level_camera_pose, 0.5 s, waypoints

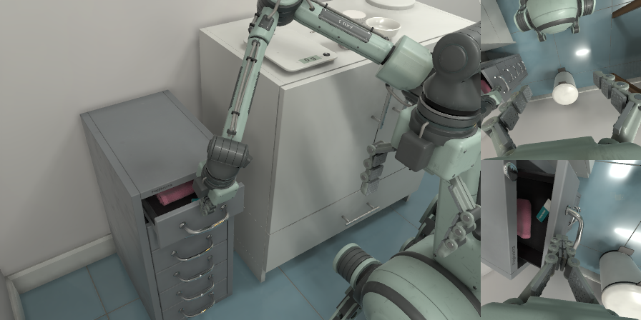R -62 690 667, -21 93 31, 51 37 -78, 0. L 231 413 383, 0 100 0, 54 0 -84, 116. Camera 1283, 1 63 77, 100 -2 0
R484673417479593531551537422000 L558603346500600500554500416116

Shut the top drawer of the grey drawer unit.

R475673431477591534550541424000
